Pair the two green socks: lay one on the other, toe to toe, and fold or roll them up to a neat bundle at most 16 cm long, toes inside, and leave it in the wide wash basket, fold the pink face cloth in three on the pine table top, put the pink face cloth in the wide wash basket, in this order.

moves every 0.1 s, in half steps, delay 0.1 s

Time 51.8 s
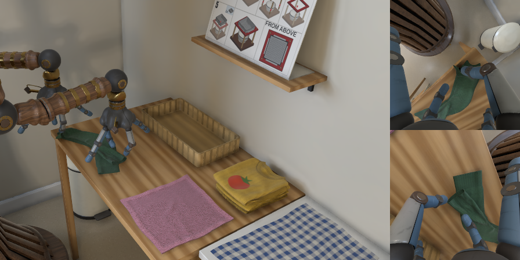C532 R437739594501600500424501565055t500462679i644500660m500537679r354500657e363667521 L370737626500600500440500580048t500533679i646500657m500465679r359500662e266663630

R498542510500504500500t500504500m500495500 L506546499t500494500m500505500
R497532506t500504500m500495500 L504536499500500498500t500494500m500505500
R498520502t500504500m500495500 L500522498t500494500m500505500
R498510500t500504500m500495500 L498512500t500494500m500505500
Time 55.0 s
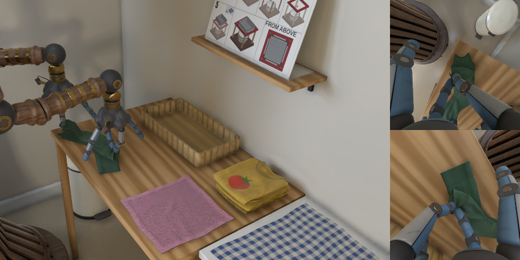C532 R432740598501600500433500574000t500490680i624500673m501508678r376500673e361667521 L374731631500600500470500595000t500504681i616500677m500486682r375500673e269664632

Ri495500502r506500503 Lr504500502
Ri495500502r504500502 Lr504500502
Ri496500502 Lr504500502
Lr503500501
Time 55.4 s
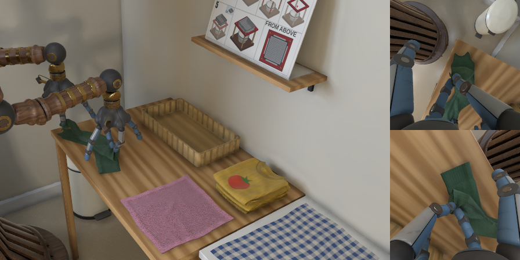C532 R432739598500600500433500574000t500490680i618500676m501508678r383500677e361667521 L374730631500600500471500596000t500504681i616500677m500486682r379500675e270664632

Ri498500501 Lr503500501
L498500498r503500501
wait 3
R501502486500512500500
R503504474500522500500
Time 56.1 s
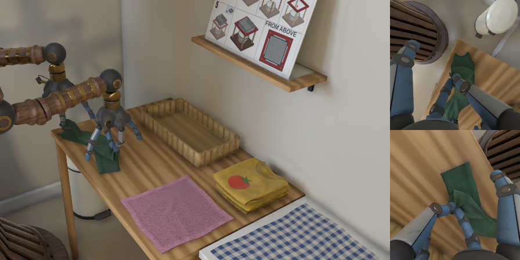C532 R432739598500600500433500574000t500490680i616500677m501508678r384500677e361667521 L374731631500600500471500596000t500504681i616500677m500486682r384500677e270664632

R504504468500526500500
R504506466500528500500 L498498498500502500500
R504508468500528500500 L496500499500514500500
R504510470500526500500 L491500502500526500500
